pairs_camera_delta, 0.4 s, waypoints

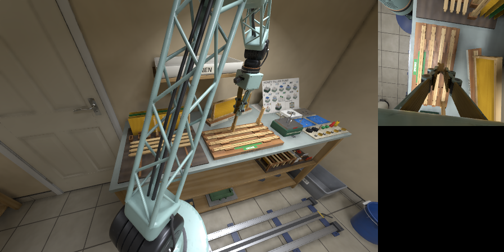R 312 -94 803, -2 80 60, -25 -59 77, 21. Base. Head -106 37. Camera 629, 0 -80 -60

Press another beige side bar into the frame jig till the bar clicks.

position x=+156 y=-22 z=+28 rotation rx=+0.5 ry=+0.5 rz=-0.8 grip=-11 | base forward=+0 left=+0 turn_left=+0.0
